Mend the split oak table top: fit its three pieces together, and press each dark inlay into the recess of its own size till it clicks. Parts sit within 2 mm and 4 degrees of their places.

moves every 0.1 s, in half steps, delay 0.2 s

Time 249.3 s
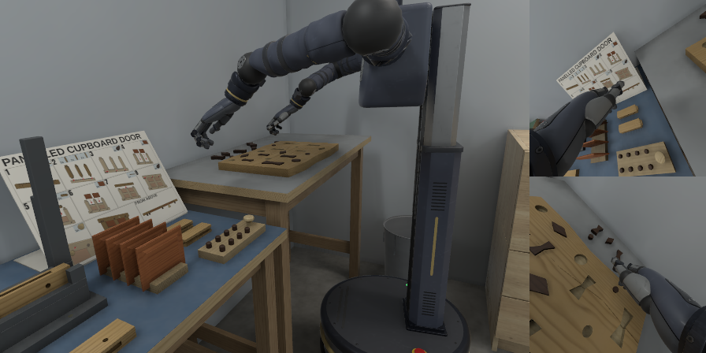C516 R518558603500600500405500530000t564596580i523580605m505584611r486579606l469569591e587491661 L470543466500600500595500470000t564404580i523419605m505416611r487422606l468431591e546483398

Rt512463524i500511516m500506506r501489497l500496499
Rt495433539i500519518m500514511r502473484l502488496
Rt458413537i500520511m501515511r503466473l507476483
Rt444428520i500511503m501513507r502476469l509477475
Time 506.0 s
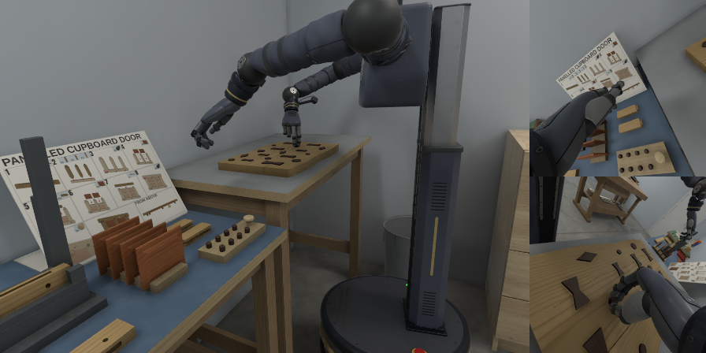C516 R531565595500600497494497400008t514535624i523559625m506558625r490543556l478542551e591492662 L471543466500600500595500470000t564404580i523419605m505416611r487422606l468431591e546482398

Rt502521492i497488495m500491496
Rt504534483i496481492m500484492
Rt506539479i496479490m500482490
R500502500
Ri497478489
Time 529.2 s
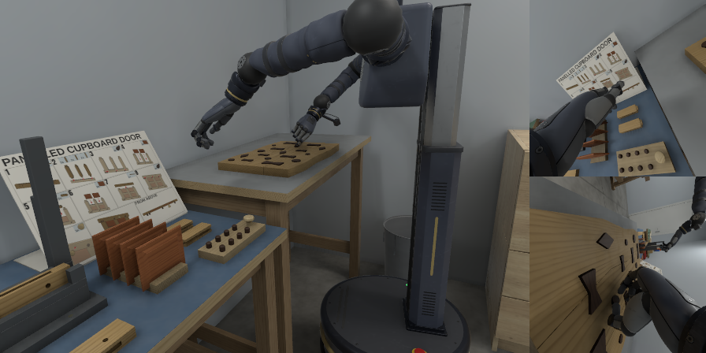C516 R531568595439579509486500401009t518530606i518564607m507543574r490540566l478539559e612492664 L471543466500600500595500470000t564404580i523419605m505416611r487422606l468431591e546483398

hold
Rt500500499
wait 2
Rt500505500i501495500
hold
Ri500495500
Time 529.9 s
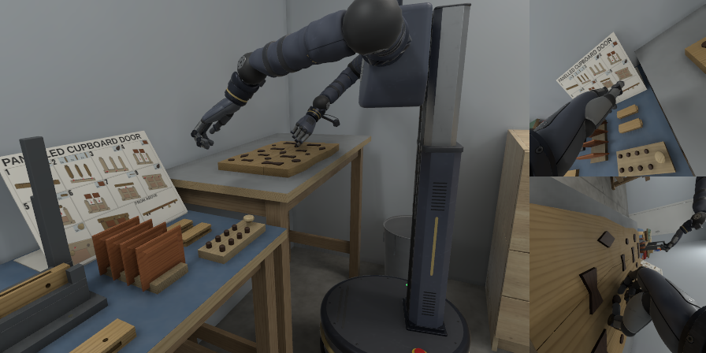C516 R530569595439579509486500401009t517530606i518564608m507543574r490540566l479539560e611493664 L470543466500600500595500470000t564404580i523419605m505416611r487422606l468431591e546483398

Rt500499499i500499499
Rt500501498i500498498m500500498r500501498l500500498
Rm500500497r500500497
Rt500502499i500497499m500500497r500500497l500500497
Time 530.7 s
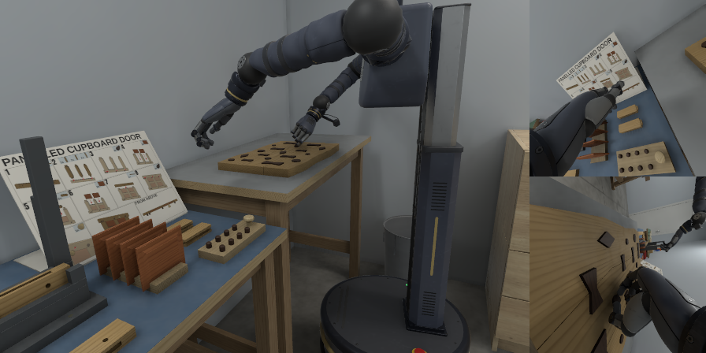C516 R531568595439579509486500401004t517532606i518561607m507543570r490540562l479539556e611493664 L471543466500600500595500470000t564404580i523419605m505416611r487422606l468431591e546483398

Rm500501498
hold
R500500500
R500498500
R503496501
R504494499
R506494498
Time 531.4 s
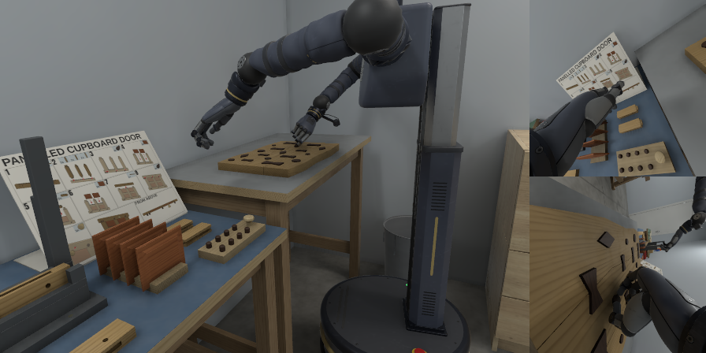C516 R531568595439579509486500401005t517533606i518561608m507544566r490541560l479540554e612493664 L471543466500600500595500470000t564404580i523419605m505416611r487422606l468431591e546483398

R504492499
R504492499
R504492499
R504494499
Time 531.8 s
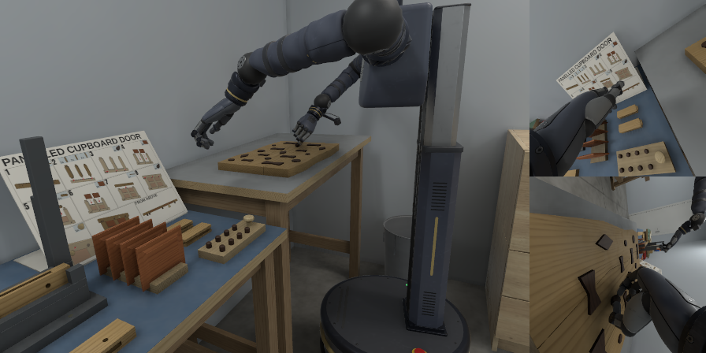C516 R532567594439579509486500401005t517533606i518561608m507544566r490541560l479540554e613492664 L471543466500600500595500470000t564404580i523419605m505416611r487422606l468431591e546483398

hold
hold
hold
R498500501499500496500
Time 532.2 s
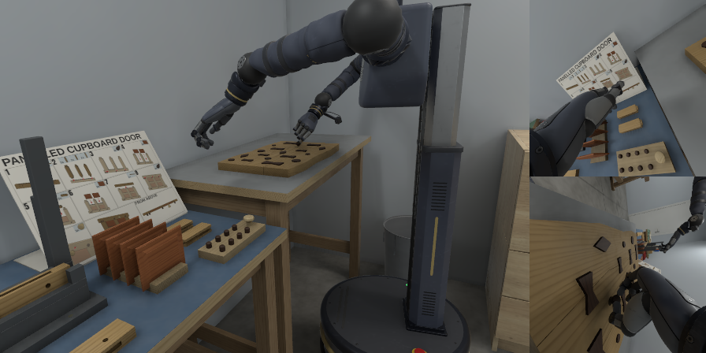C516 R532566594439579509486500401005t517533606i518561608m507544566r490541560l479540554e614491664 L471543466500600500595500470000t564404580i523419605m505416611r487422606l468431591e546483398

R496500501499500491500
R491500501498500487500
R489500502498500482500
R488498503496500476500e457478500
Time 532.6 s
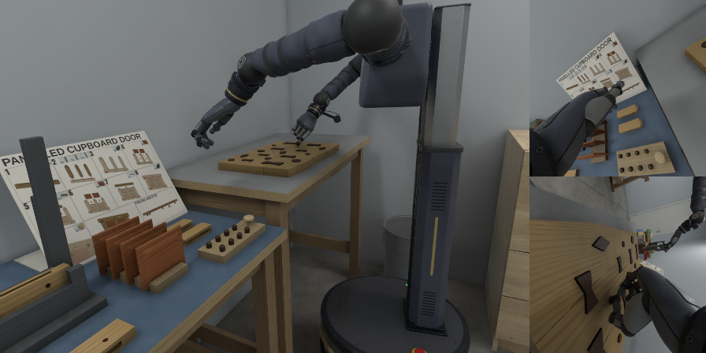C516 R532566595443582508486500401005t517533606i518561608m507544566r490541560l479540554e612490664 L471543466500600500595500470000t564404580i523419605m505416611r487422606l468431591e546483398

R486498504495500470500e452474500
R483500504495500467500e448478498
R483500504496500464500
R483500504496500464500
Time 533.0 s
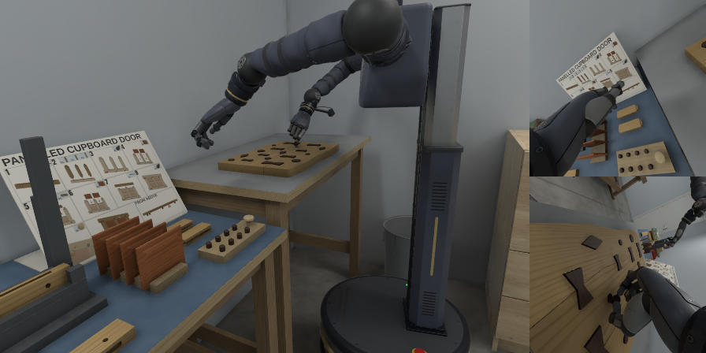C516 R530566595459591506486500401005t517533606i518561608m507544566r490541560l479540554e604486664 L471543466500600500595500470000t564404580i523419605m505416611r487422606l468431591e546483398

R485500503495500467500
R487502502495502470500
R488502503495502474500
R489502502497500481500
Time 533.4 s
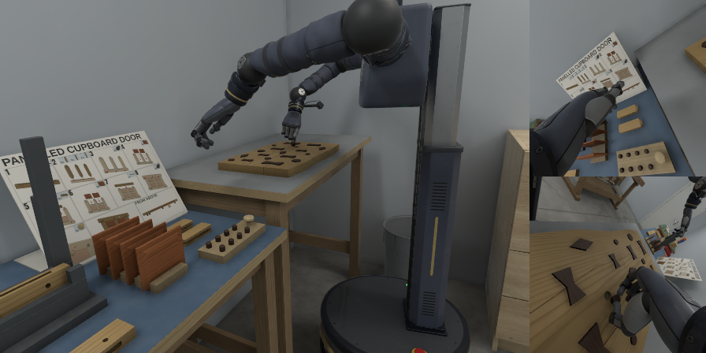C516 R527567596484599503486500401005t517533606i518561608m507544566r490541560l479540554e593485663 L470543466500600500595500470000t564404580i523419605m505416611r487422606l468431591e546483398

R491502501499500484500
R496500501498500489500
R498500501498500494500
R500502500
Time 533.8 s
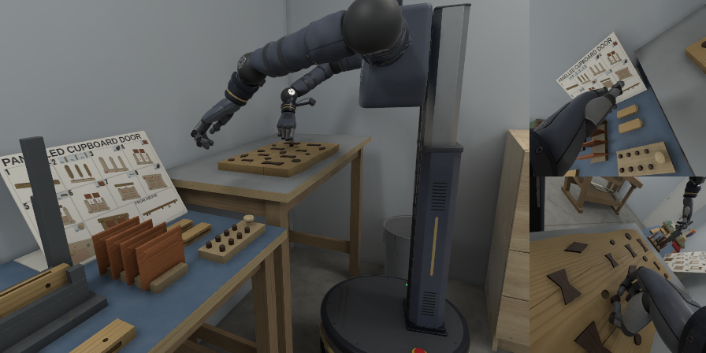C516 R525567596498600501486500401005t517533606i518561608m507544566r490541560l479540554e586485661 L470543466500600500595500470000t564404580i523419605m505416611r487422606l468431591e546483398

R500504500
hold
R500502500
R500504500
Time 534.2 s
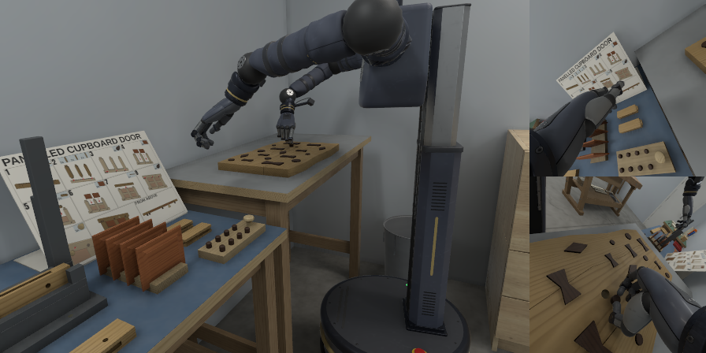C516 R525568596500600500486500401005t517533606i518561608m507544566r490541560l479540554e585486660 L471543466500600500595500470000t564404580i523419605m505416611r487422606l468431591e546483398

hold
hold
hold
hold
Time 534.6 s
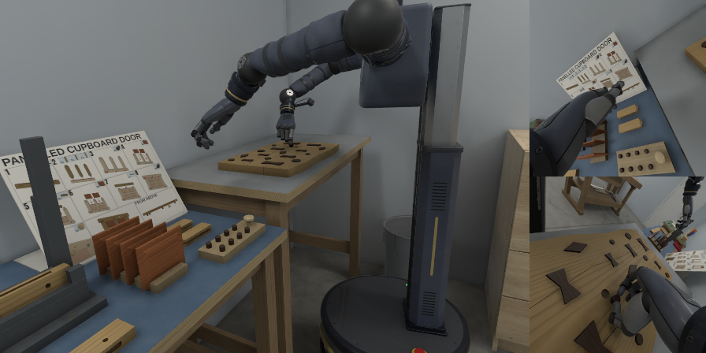C516 R525568596500600500486500401005t517532606i518560607m507544566r490541560l479540554e585486660 L471543466500600500595500470000t564404580i523419605m505416611r487422606l468431591e546483398

R503502501
R503498501
hold
R502496499
R509496496
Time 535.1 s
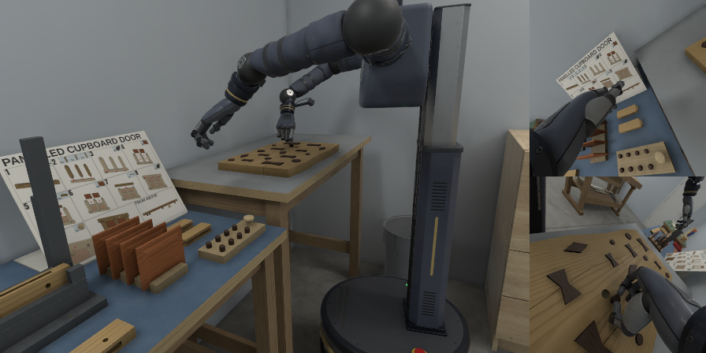C516 R525568596500600500486500401005t517532606i518561608m507544566r490541560l479540554e585486660 L471543466500600500595500470000t564404580i523419605m505416611r487422606l468431591e546483398

R518498495
R523500492e509492503
R523500492
R512500497
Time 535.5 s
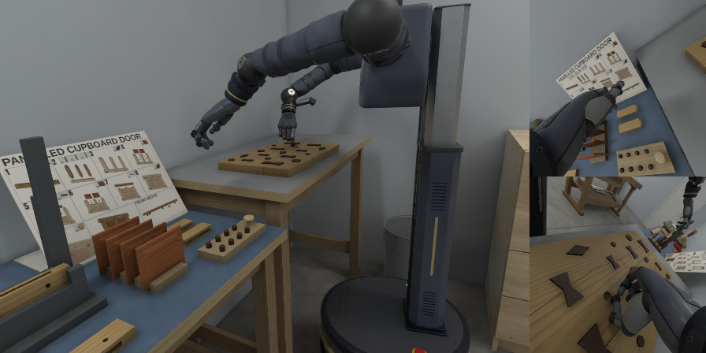C516 R527567596500600500486500401005t517533606i518561608m507544566r490541560l479540554e586486661 L470543466500600500595500470000t564404580i523419605m505416611r487422606l468431591e546483398

R504500499
hold
hold
R500502500499500496500
R498502501499500491500
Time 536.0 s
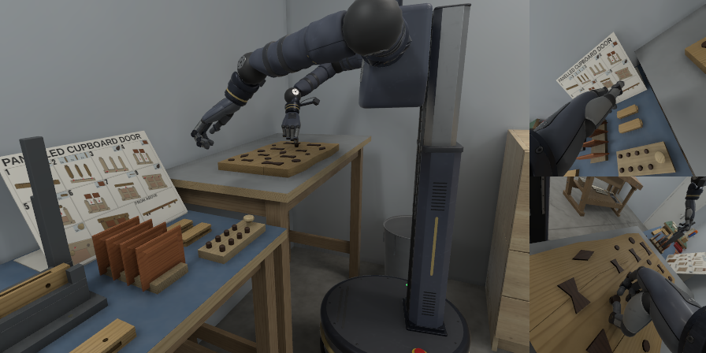C516 R530567595500600500486500401005t517533606i518561608m507544566r490541560l479540554e588485661 L470543466500600500595500470000t564404580i523419605m505416611r487422606l468431591e546483398

R498502501
R500502500
hold
hold
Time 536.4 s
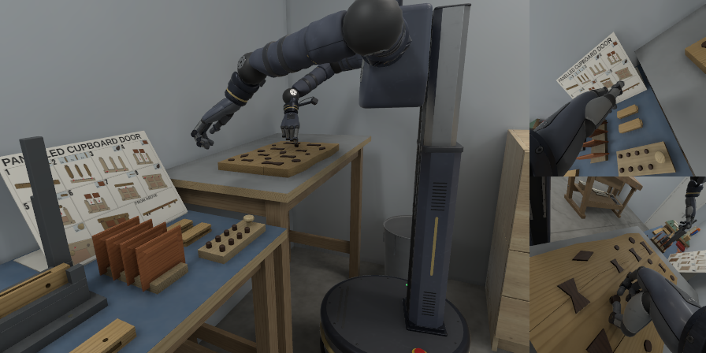C516 R530567595504600499486500401005t517533606i518561608m507544566r490541560l479540554e586485661 L470543466500600500595500470000t564404580i523419605m505416611r487422606l468431591e546483398

R500500500
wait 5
R500502500
hold
hold
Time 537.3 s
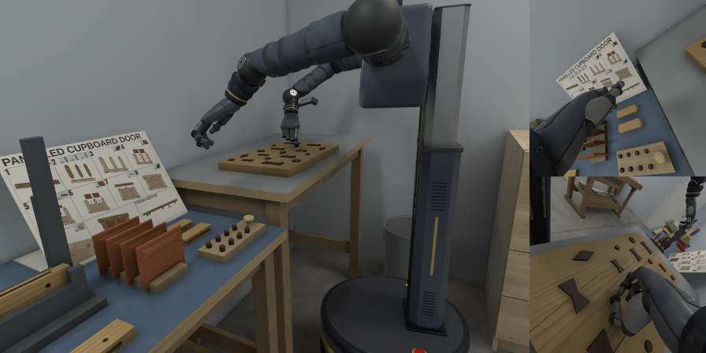C516 R530568595504600500486500401005t517533606i518561608m507544566r490541560l479540554e586485661 L471543466500600500595500470000t564404580i523419605m505416611r487422606l468431591e546483398

Ri501495498r499501499l500500499
Rt500501500i501496499
Rr500501500
Rm500500501l500500501
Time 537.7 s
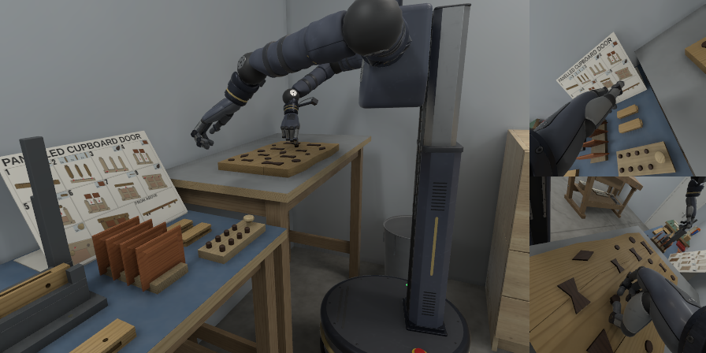C516 R530568595504600500486500401005t517533606i518560608m507544566r490541559l479540554e586485661 L471543466500600500595500470000t564404580i523419605m505416611r487422606l468431591e546483398

R501500502i500496498
R501498502
R500498500499500496500
R497498499499500491500
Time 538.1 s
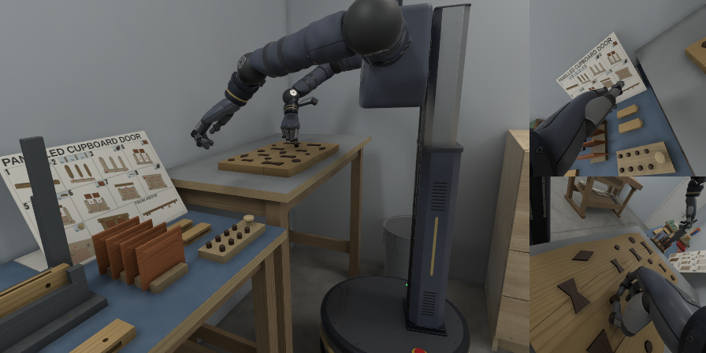C516 R530568595504600500486500401005t517532607i518560608m507544567r490542559l478540554e586485661 L470543466500600500595500470000t564404580i523419605m505416611r487422606l468431591e546483398

R497500499498500489500i501498499l501500500
R499500498498500489500r500499501
R500500500
R501500502501500497500
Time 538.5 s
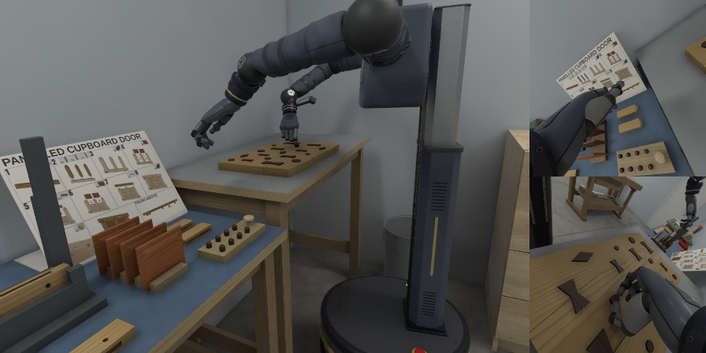C516 R530567595509600499486500401004t517532607i518560608m507544567r490542559l478540554e584486660 L470543466500600500595500470000t564404580i523419605m505416611r487422606l468431591e546483398

hold
hold
R503500498
R508500497
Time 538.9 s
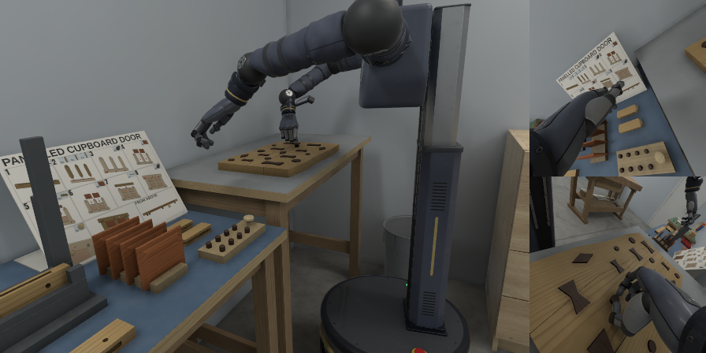C516 R531567595512599499486500401005t517532607i519560608m507544567r490541560l479540554e583486660 L471543466500600500595500470000t564404580i523419605m505416611r487422606l468431591e546483398

R512498497
R516498495i500498499m500499501l500500501
R517500493i500498499r500500501
R516502495m500500502
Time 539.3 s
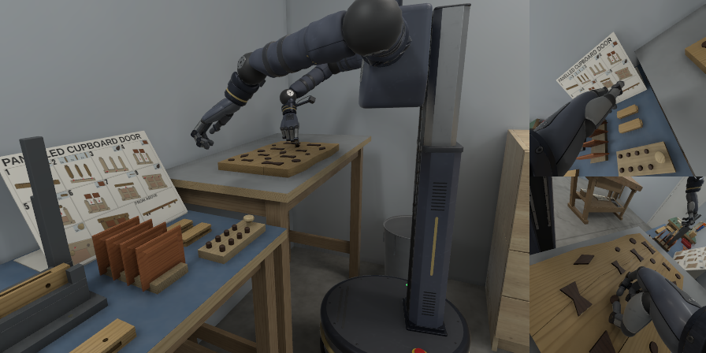C516 R532567594513599499485500401004t517533606i519559607m507544567r490541560l479540554e584486660 L470543466500600500595500470000t564404580i523419605m505416611r487422606l468431591e546483398

Ri500499500
R504504499l500499501
R503506501r500500501
hold
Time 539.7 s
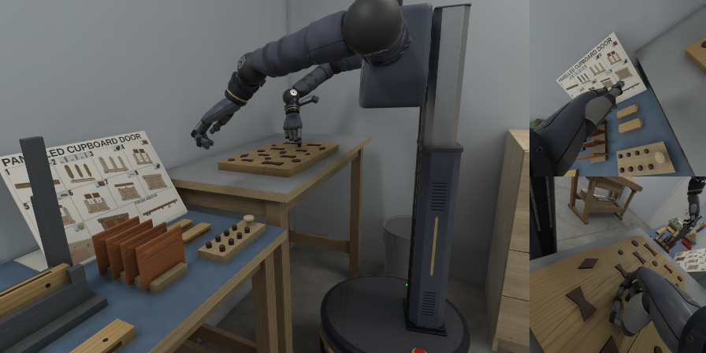C516 R535567593512599499485500401002t517534606i519558607m507544569r490541561l479540555e586485661 L471543466500600500595500470000t564404580i523419605m505416611r487422606l468431591e546483398

Rm500500501
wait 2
R503504501
hold
R502502499
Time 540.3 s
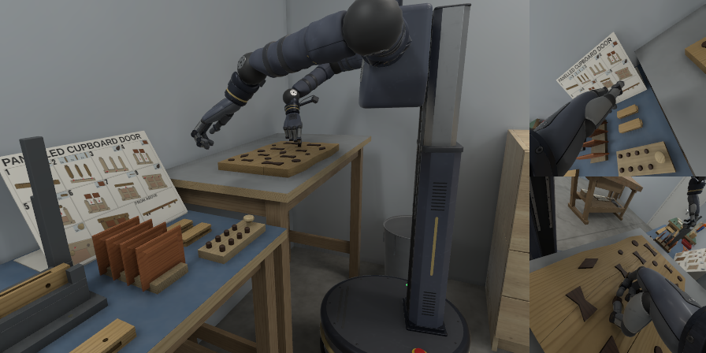C516 R535567593512599499485500401002t517534606i519558607m507544570r490541562l478539556e586486661 L471543466500600500595500470000t564404580i523419605m505416611r487422606l468431591e546483398

R500500500
hold
hold
hold
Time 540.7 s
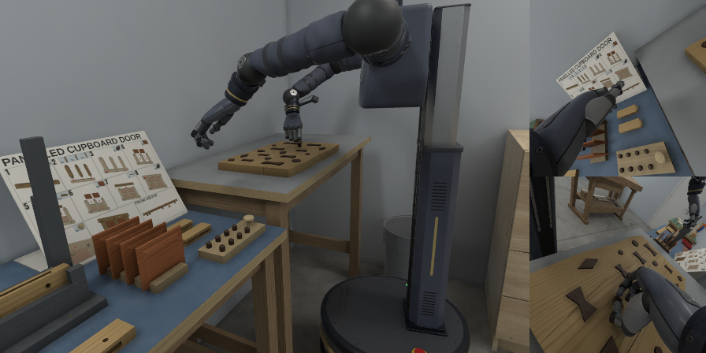C516 R535567593512599499485500401002t517534606i519558607m507544570r490541562l478539556e586486661 L471543466500600500595500470000t564404580i523419605m505416611r487422606l468431591e546483398

hold
Rt500499500i500501500
Rt500497500i500502500
Rt500496500i500504500
Rt500495500i499507500m500500502r500500502l500500501
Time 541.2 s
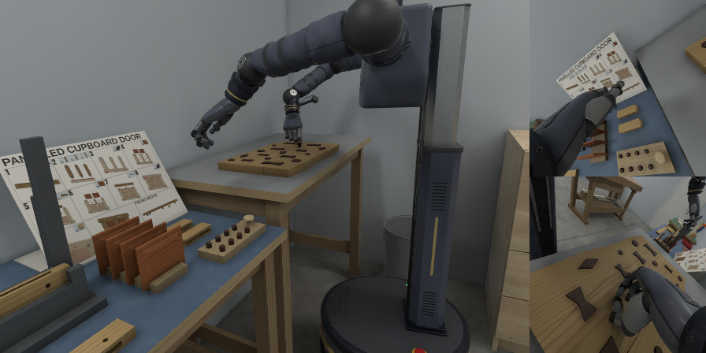C516 R535567593512599499485500401003t517533606i519558607m507544570r490541562l478539556e586486661 L471543466500600500595500470000t564404580i523419605m505416611r487422606l468431591e546483398

Rm500500503l500500502
Ri499504501
Rm500500502r500500502l501500502
hold
